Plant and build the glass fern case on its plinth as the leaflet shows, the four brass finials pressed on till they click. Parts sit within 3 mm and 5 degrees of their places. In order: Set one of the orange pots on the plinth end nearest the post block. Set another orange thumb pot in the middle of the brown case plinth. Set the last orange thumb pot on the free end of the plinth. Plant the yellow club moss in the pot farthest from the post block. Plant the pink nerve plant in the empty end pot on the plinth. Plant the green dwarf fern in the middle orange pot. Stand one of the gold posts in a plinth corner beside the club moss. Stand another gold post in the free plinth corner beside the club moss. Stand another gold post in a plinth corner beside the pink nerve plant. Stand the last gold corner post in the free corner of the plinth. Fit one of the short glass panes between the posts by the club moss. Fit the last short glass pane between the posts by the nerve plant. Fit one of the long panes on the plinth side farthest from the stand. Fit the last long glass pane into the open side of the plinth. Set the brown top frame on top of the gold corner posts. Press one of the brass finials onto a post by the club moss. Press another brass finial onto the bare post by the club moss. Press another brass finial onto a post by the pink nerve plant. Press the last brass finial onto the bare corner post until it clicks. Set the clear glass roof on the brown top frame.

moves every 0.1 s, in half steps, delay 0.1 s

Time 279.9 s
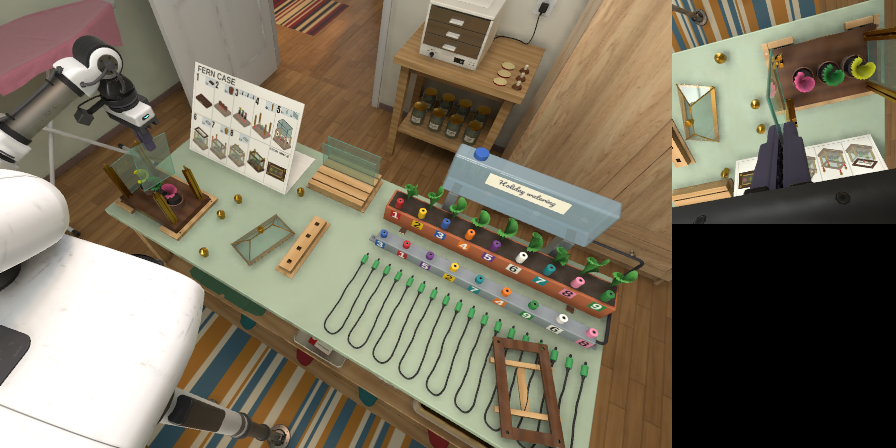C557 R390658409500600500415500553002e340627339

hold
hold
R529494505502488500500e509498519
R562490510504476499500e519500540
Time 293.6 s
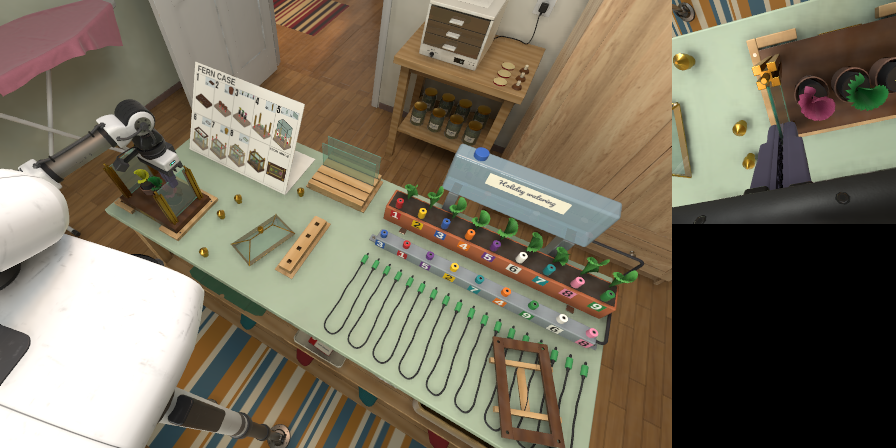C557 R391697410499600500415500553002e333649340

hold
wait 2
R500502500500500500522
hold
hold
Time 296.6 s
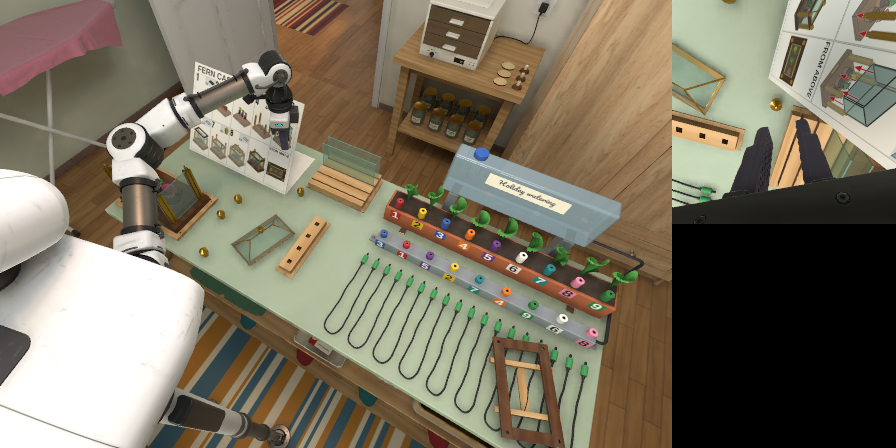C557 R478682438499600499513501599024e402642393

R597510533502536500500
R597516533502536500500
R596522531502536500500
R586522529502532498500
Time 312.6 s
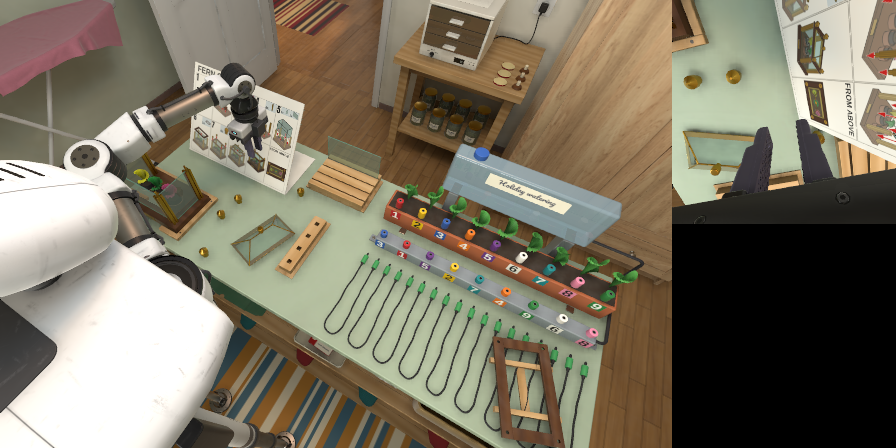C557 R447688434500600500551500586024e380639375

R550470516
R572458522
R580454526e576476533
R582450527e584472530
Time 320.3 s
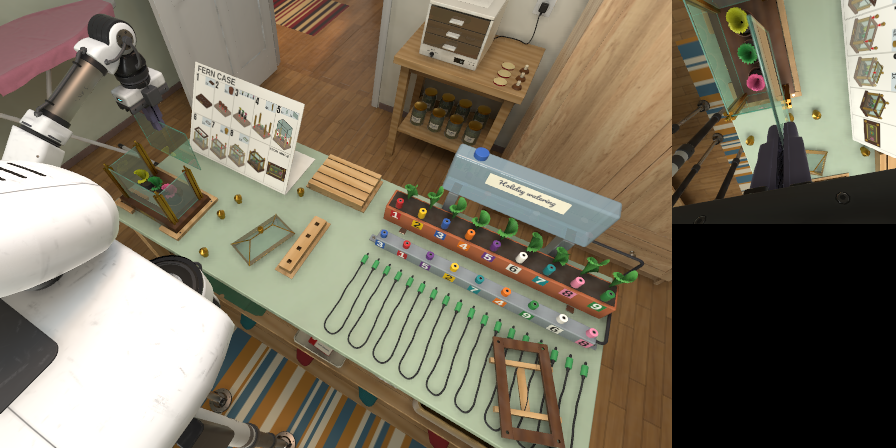C557 R386656429500600499552501585002e359632349

R430514546e508512518
R450516536e507510517
R473510520
hold
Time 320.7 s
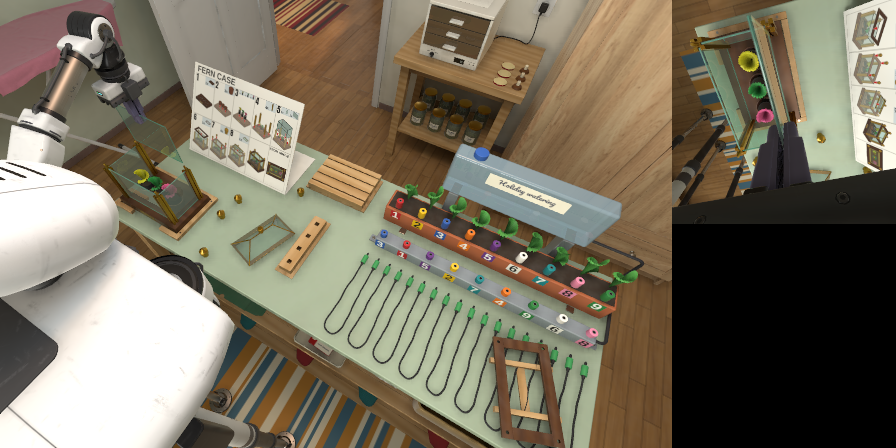C557 R376659435500600499552501585002e360634353

hold
R503498501500502500500
hold
hold
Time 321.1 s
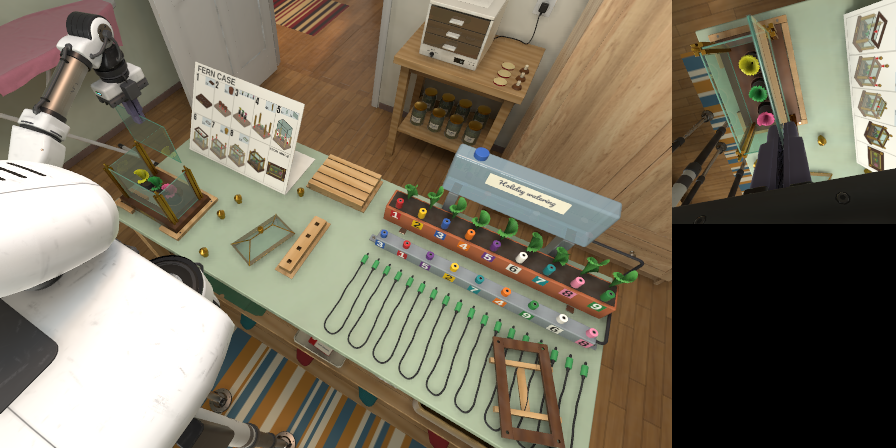C557 R376659435499600499553501585002e361634353

R501504497
R501512497
R502520499
R500526500
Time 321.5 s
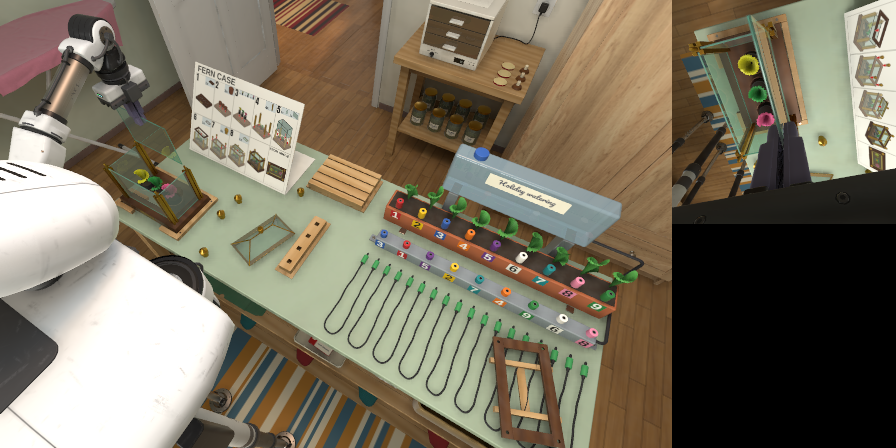C557 R377662435499600499553501585002e360635353

R500528500
R500524500e494500490
R500514500e498490490
R500504500
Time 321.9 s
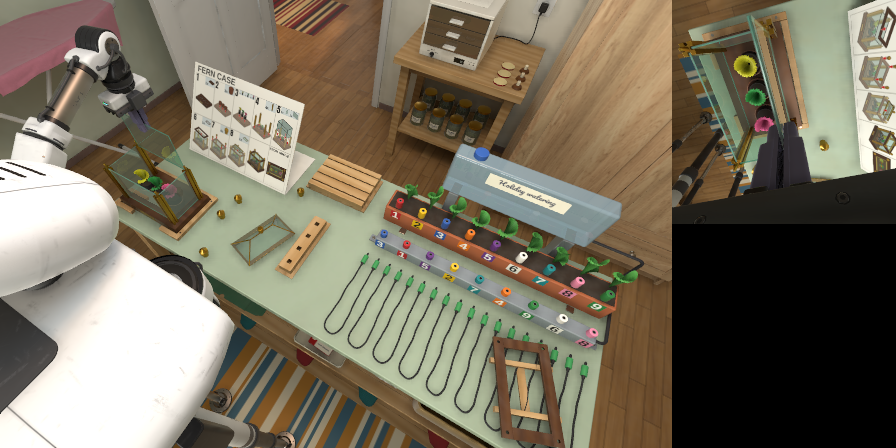C557 R377667435499600499553501585002e358636351

hold
hold
R500516500
R499538498
R499556498
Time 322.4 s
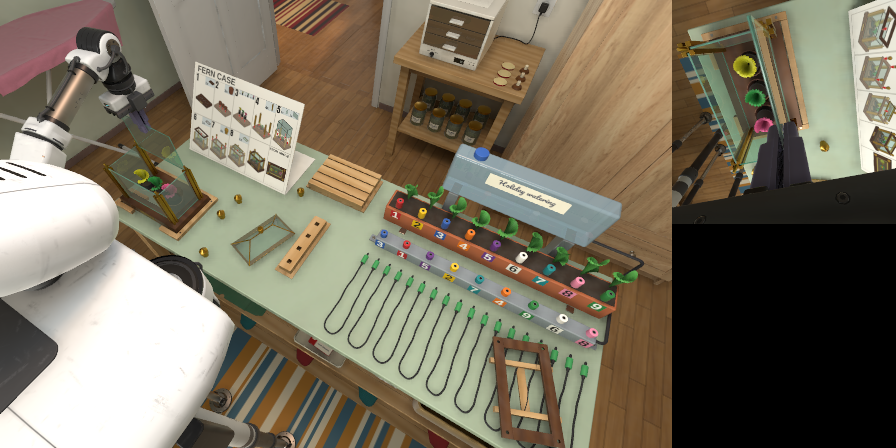C557 R377669435499600499553501585002e357638351

R500566500e485530491
R500570500e486532493
R500572500e486536493
R500570500e488538496
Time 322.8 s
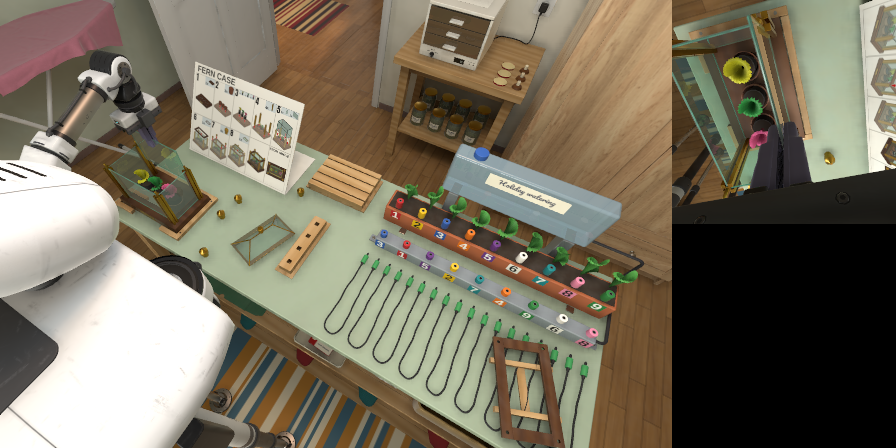C557 R377683435499600499553501585002e354645349

R500568500e490536497
R500552500e493528499
R502534499e495514493
R500514500
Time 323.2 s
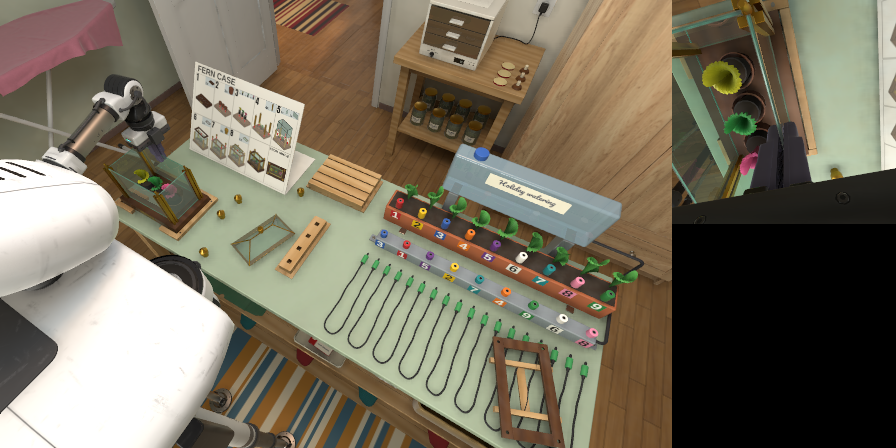C557 R377697435500600499553501585002e353651349

R500504500
hold
hold
R500500500500500500540
hold
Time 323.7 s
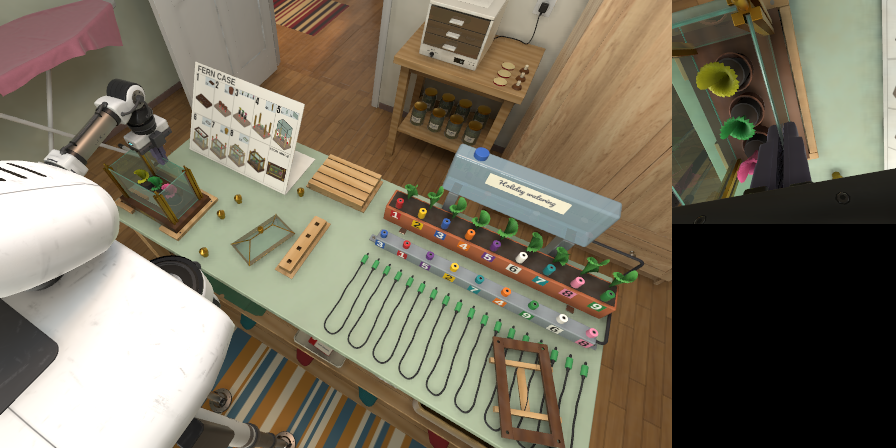C557 R377698435499600499553501585002e353651349

hold
hold
hold
hold
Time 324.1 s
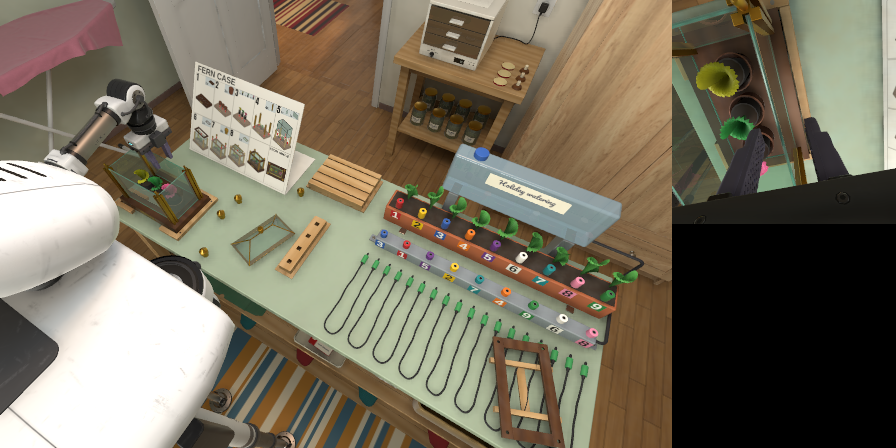C557 R377698435499600499553501585042e353651349

R512488493
R534466482500504500500
R556448468500508500500
R572440460500510500500e501470491
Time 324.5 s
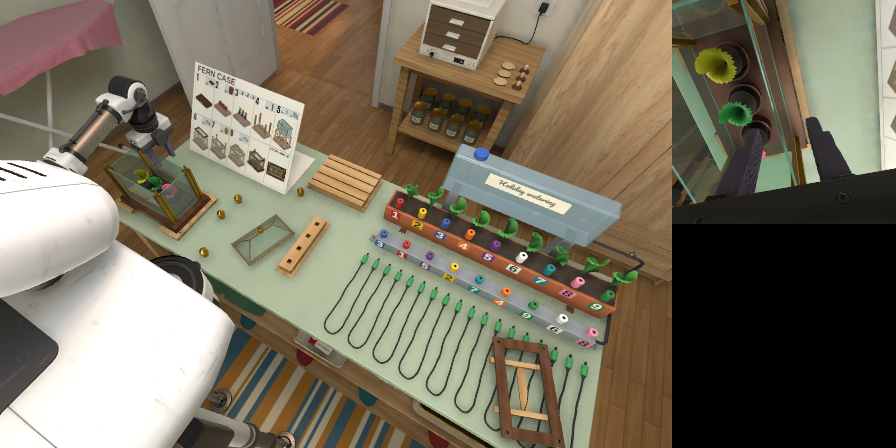C557 R383691431499600500555501583042e353649348

R582448453500512500500e503468492
R591466447500514500500e505474496
R596486445499514498500e504486500
R597500447499514498500e505494507
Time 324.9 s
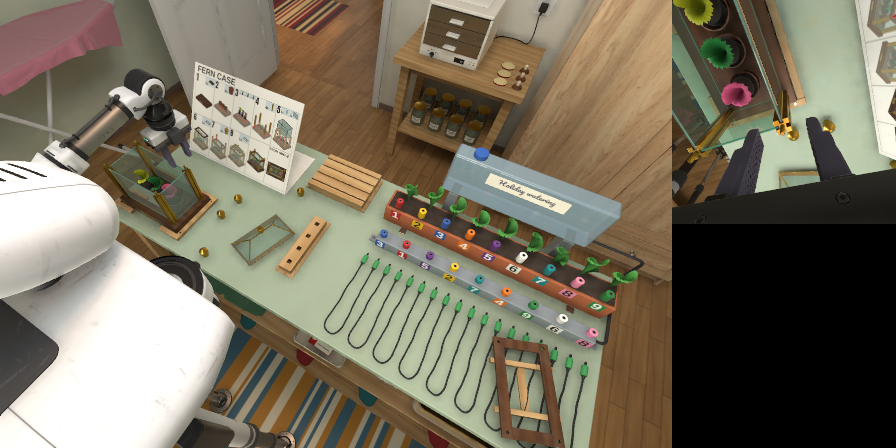C557 R402684421499600500563500578042e353643346

R596512445499514498500e508500514
R598514444499514498500e509502518
R598514444499514498500e518498527
R598516444498514501500e523494534
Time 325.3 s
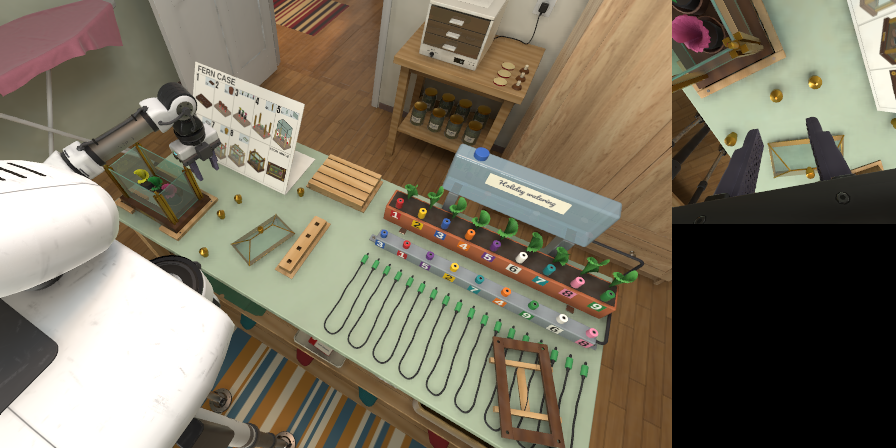C557 R423686409500600500571500571042e356643350

R597516443498514501500e527494539
R597514443499514498500e529494540
R596514445499514498500e535490544
R596514445500514500500e545488551
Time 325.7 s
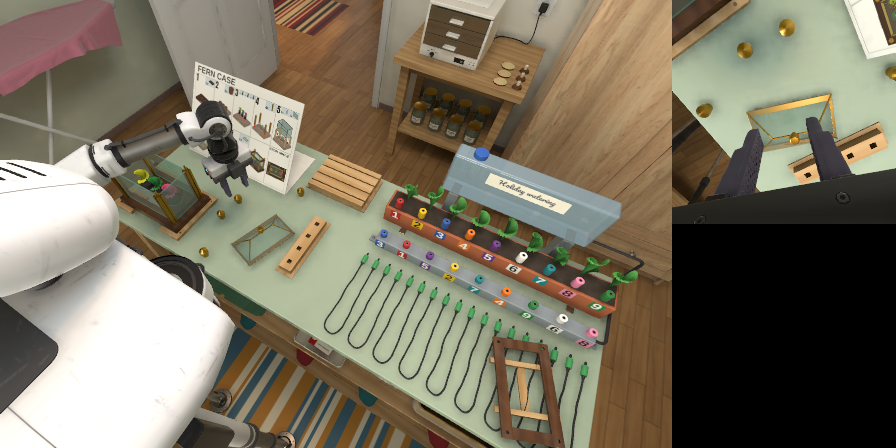C557 R443689397499600500578501563042e362641359

R596514443500514500500e553488554
R597514443499514498500e560488556
R596516443499514498500e567488557
R596516443499514498500e576488558
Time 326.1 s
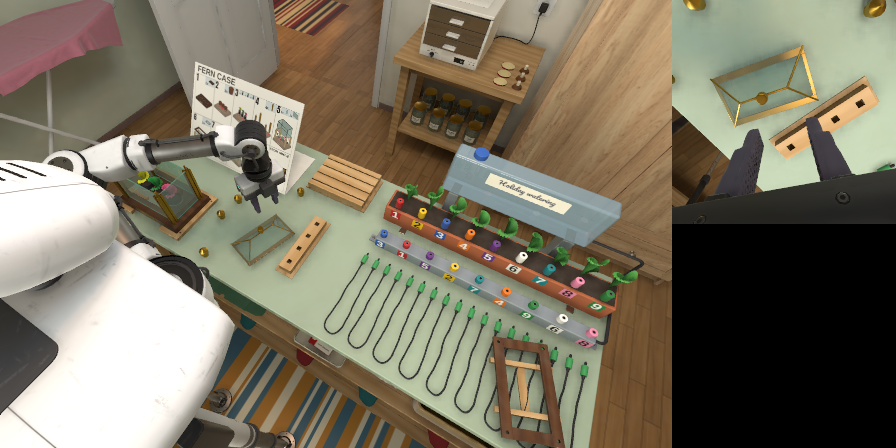C557 R464692385499600500584501555042e375638371

R596514443500516500500e584486556
R597514443500514500500e594486554
R597514443499514498500e600490550
R596514443499514498500e604492544
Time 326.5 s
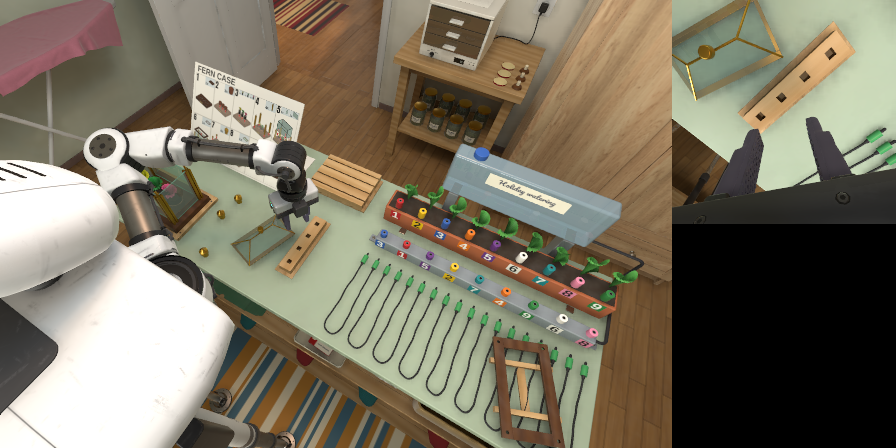C557 R485696373499600500589501545042e395635383

R595514442499514498500
R595514442499514498500e618526540
R595514442500514500500e622532534
R596514443500514500500e622516519
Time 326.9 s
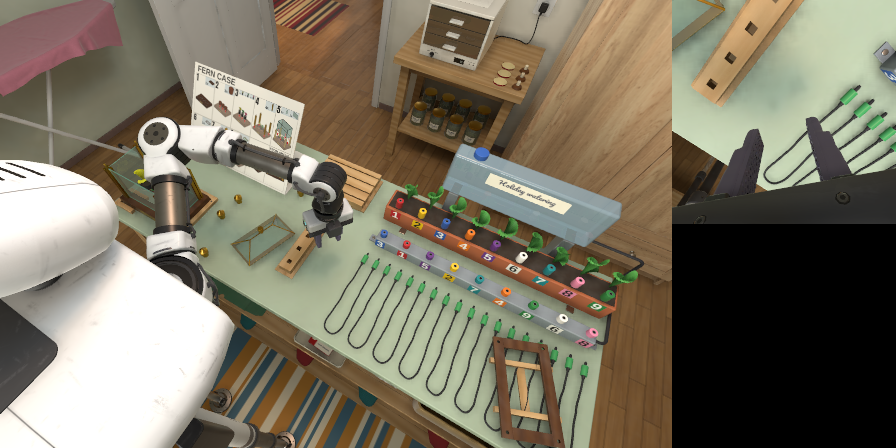C557 R505699360499600500593501536042e420638391

R595514442500514500500e621502504
R595514442499514498500e618506497
R595514442499514498500e617508489
R595514441499514498500e613504480
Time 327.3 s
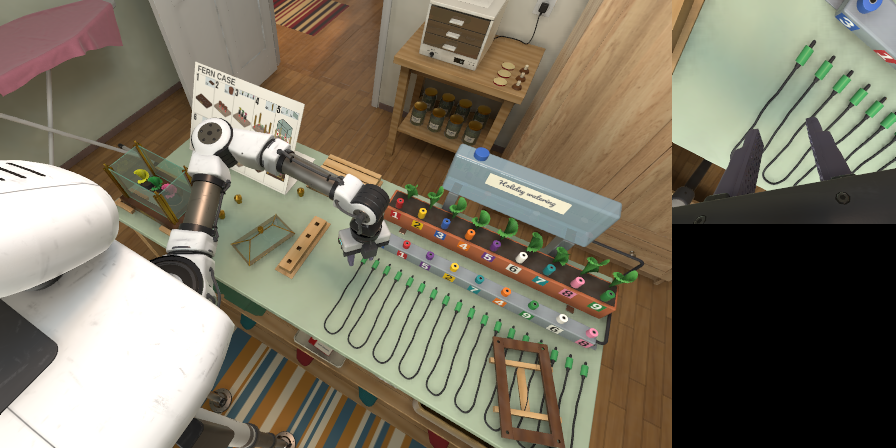C557 R525702348499600500597501526042e446639391

R595514442499514498500e612508471
R595514442499514498500e607514467
R594516440500514500500e605518461
R594514440500514500500e600518454
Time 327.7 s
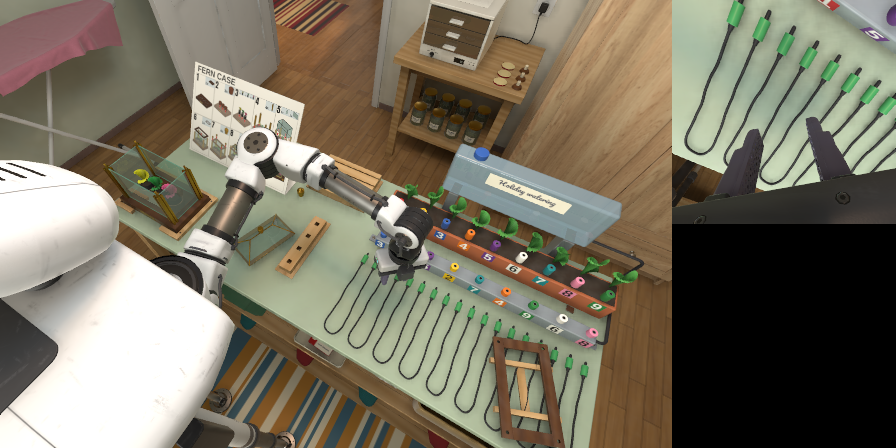C557 R546705335499600500599501516042e470642384

R595514442501514497500e595516448
R595514441501514497500e590516441
R595514442499514498500e586520436
R594514440499516498500e585522428
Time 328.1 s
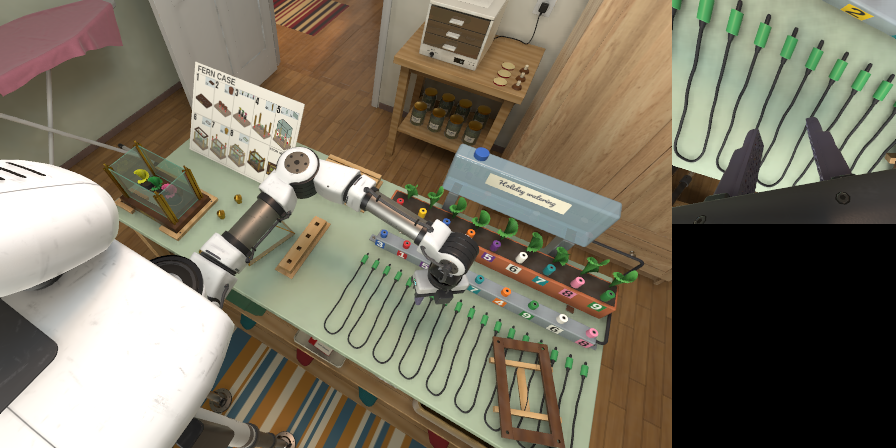C557 R568708321499600500600501504042e490645371

R595514441499516498500e582522421
R595514442499514498500e575522415
R593514442501514497500e570524408
R592514440501514497500e570524396
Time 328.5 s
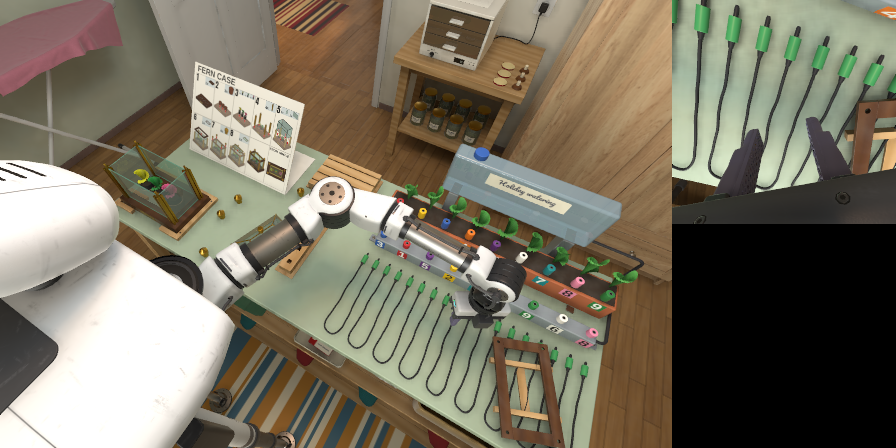C557 R586711310499600500600501494042e507650353

R591514443500514500500e562526384
R588514446499512498500e555528376
R576512454499510498500e541526375
R552508470501508497500
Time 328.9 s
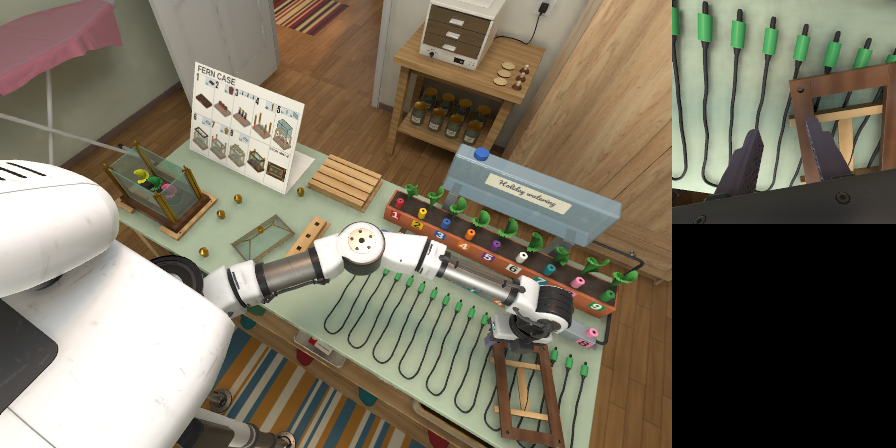C557 R604714298499600500599501485042e519656326

R534504482501506497500
R528504489
R527504487500502500500
R517504489500502500500e503516397
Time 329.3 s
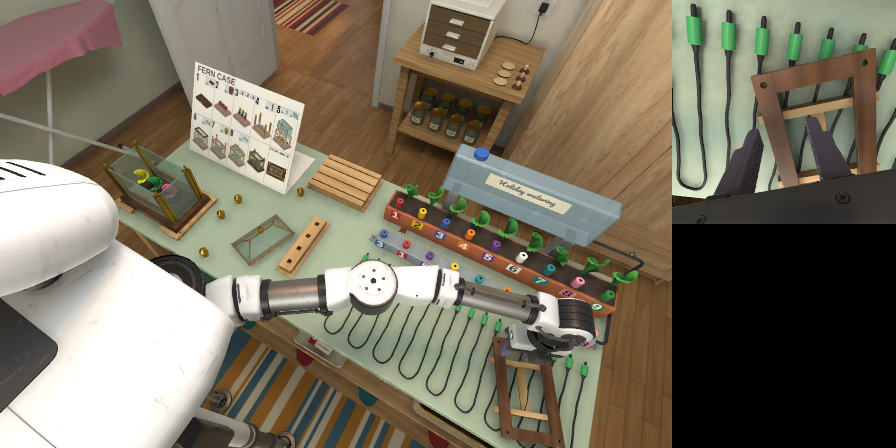C557 R610715294499600500598501482042e521660306

Re499506455
hold
hold
hold
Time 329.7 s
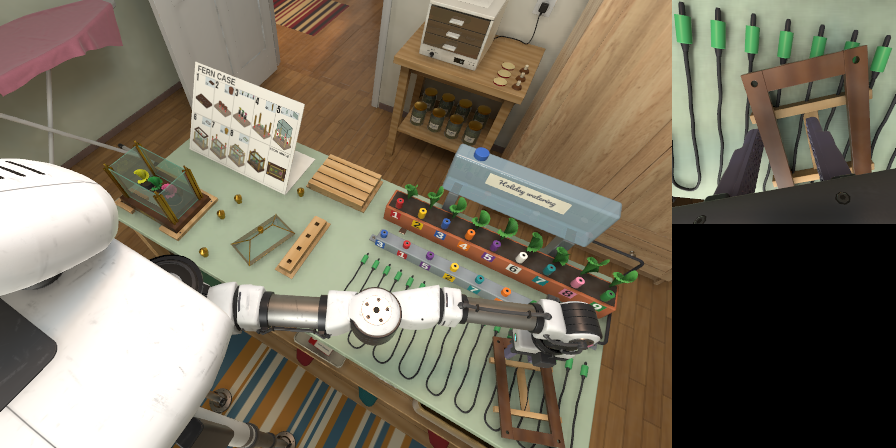C557 R611715293500600500598500482042e521660300

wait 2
Re501498513
Re501498517
Re501498517
Re501498517
Re501498517
Re501498517
Re501498517
hold
B499495500
B497487501
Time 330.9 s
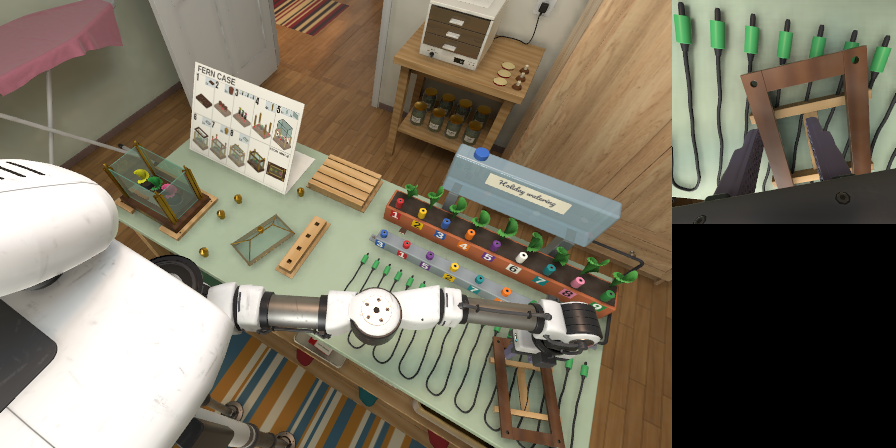C557 R611715293500600500598500482042e522660300

B495477501
B493470501
B492465501
B491464501
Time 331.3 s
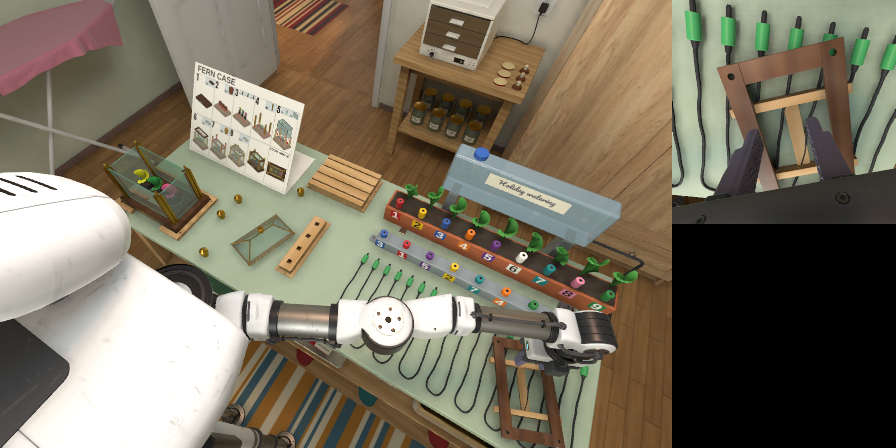C557 R620715285500600500598500482042e530660292

B492466501
B493472501
B495479501
B497488501
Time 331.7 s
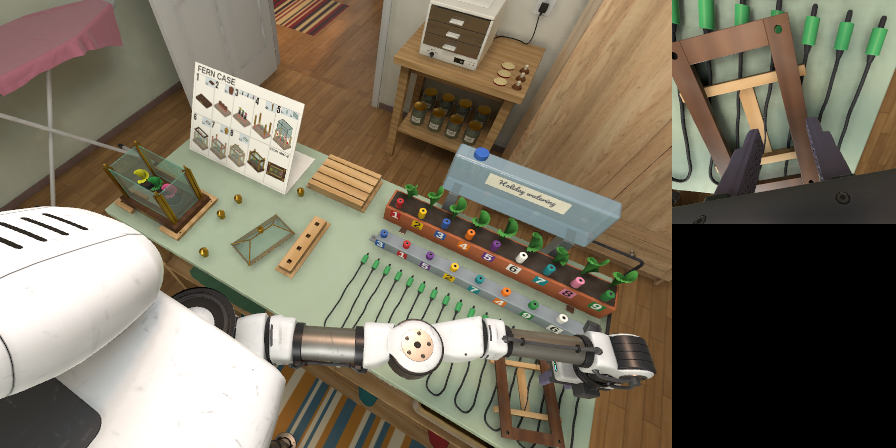C557 R629715277500600500598501482042e539660283

hold
hold
hold
hold
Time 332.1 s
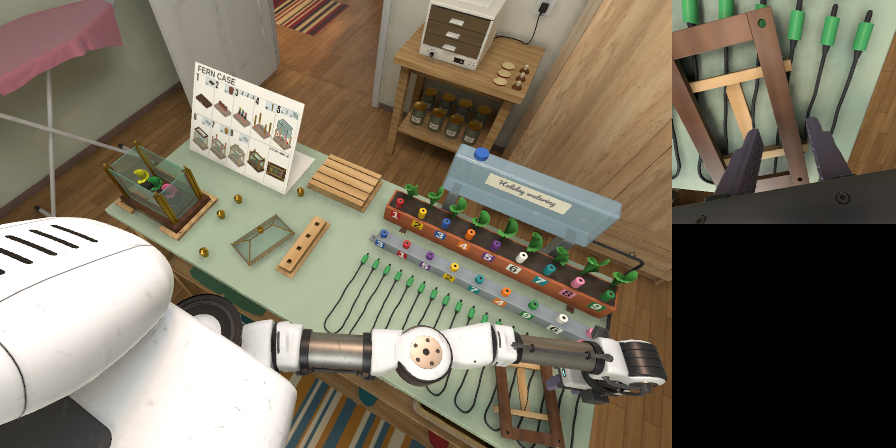C557 R629715277500600500598500482042e540660283

hold
hold
hold
R501512497
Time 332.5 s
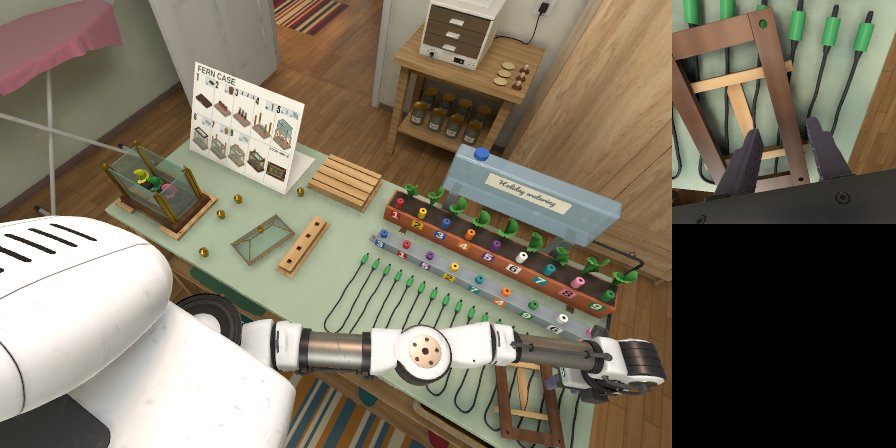C557 R630715276500600500598500482042e540660283

R501524493
R500534496
R499538498
R500542500
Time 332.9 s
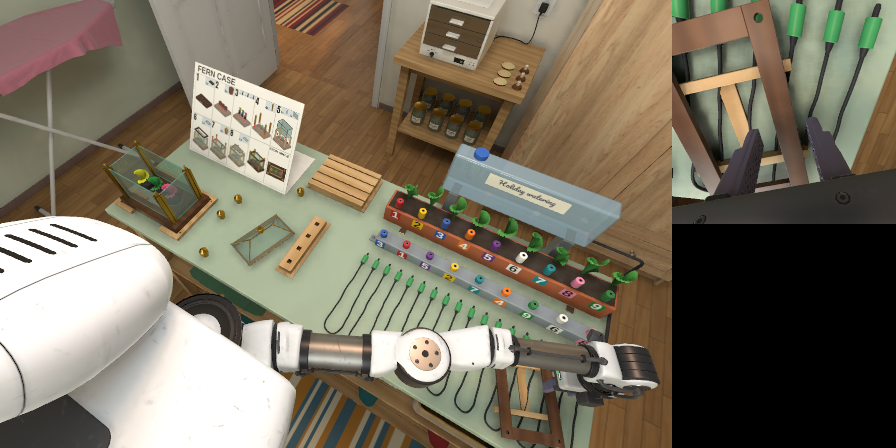C557 R630722276499600500598501482042e540663282

R502540499
R500534500
R500528500e500512515
R500516500e501506519
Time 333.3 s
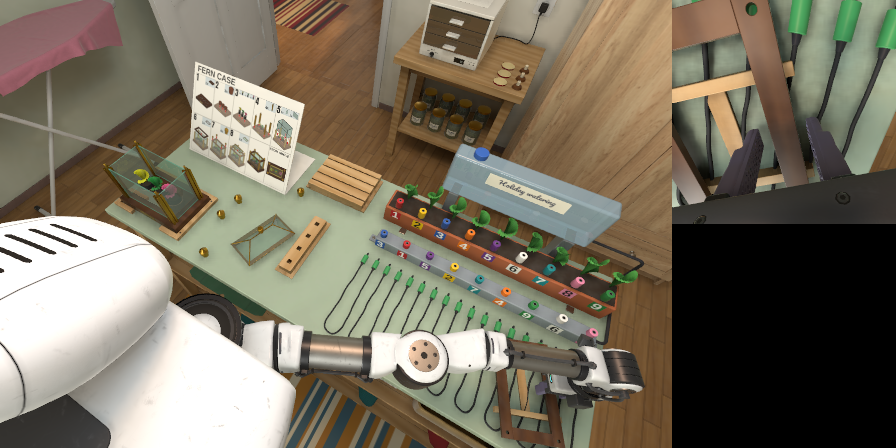C557 R630729275500600500598500482042e540667283

hold
hold
hold
hold
hold
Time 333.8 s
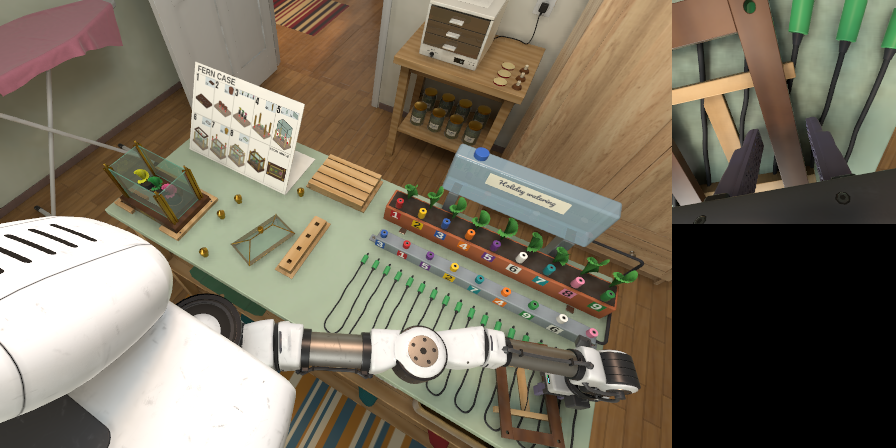C557 R630730276500600500598500482042e540667285

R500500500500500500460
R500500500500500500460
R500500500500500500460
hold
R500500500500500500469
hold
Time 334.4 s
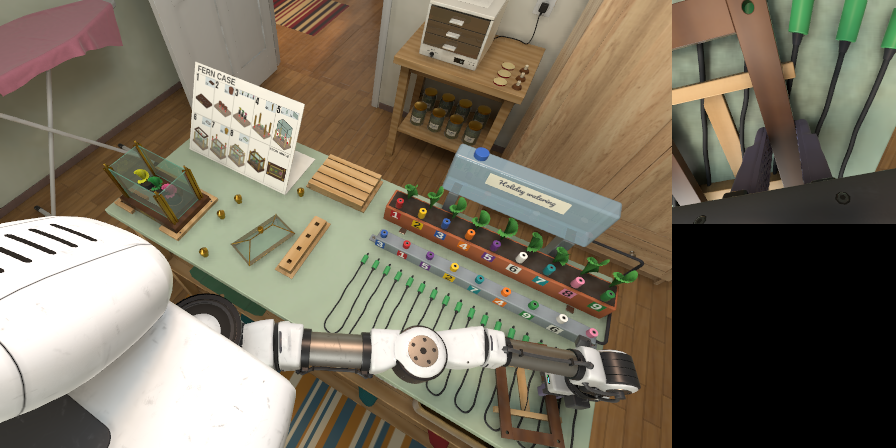C557 R630730276500600500598500482023e540667285

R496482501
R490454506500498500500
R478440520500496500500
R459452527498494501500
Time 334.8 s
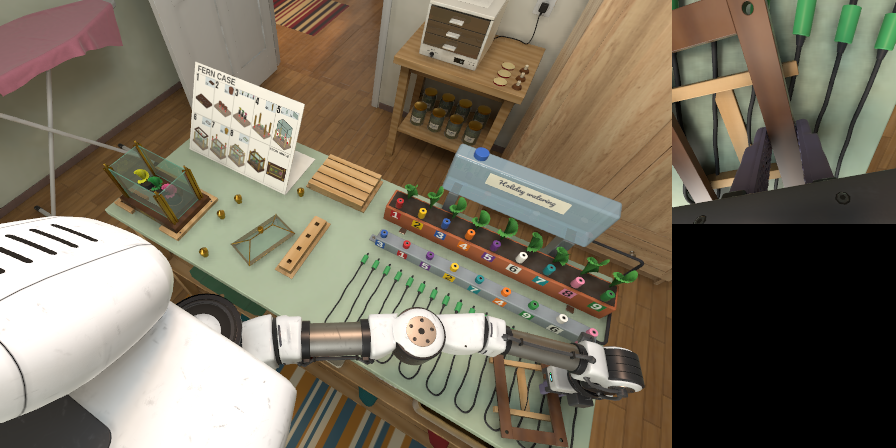C557 R626721278500600501599500484026e539663298

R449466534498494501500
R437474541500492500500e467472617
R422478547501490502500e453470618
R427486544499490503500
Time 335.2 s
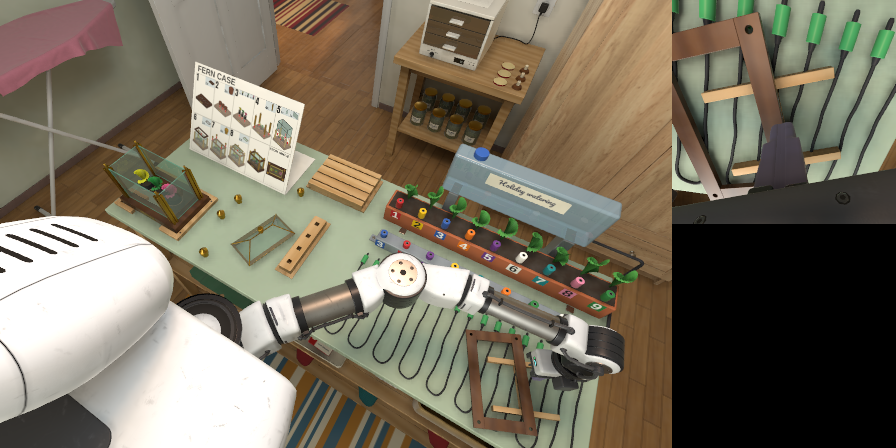C557 R614716285500600501599500490000e532657324

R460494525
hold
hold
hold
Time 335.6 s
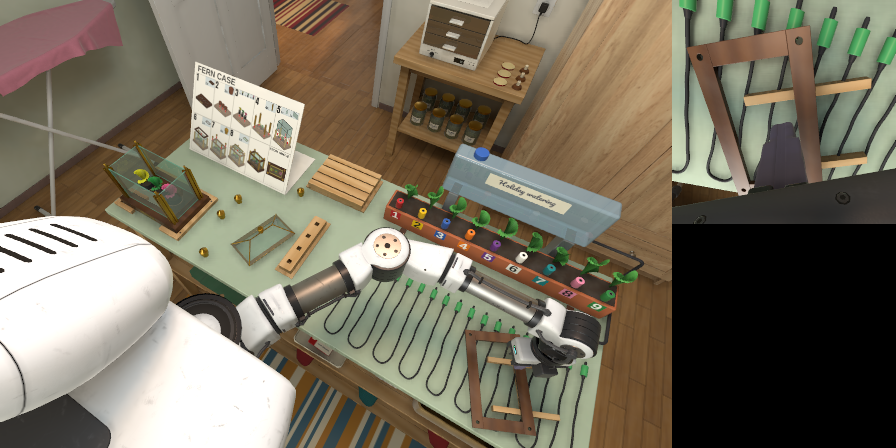C557 R609715288500600500600500492000e529656330

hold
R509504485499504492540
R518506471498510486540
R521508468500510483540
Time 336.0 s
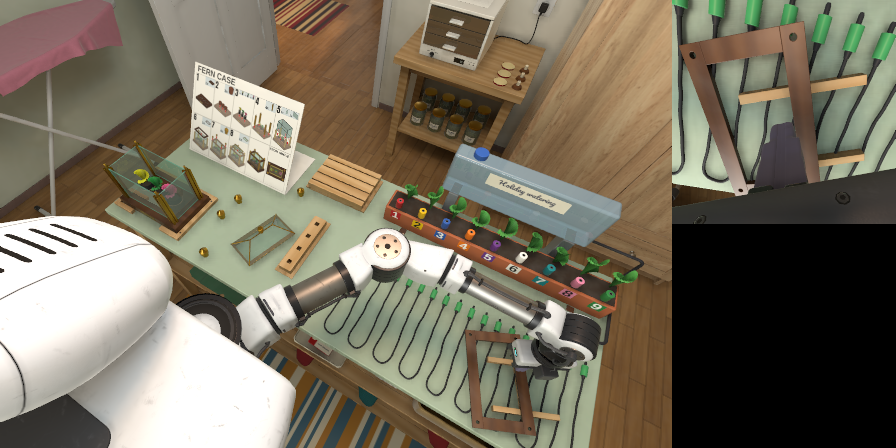C557 R611716286505600499599495489000e529657330

R519506473498508484540
R511504485498506490540
R505500496499502496535
R500500500
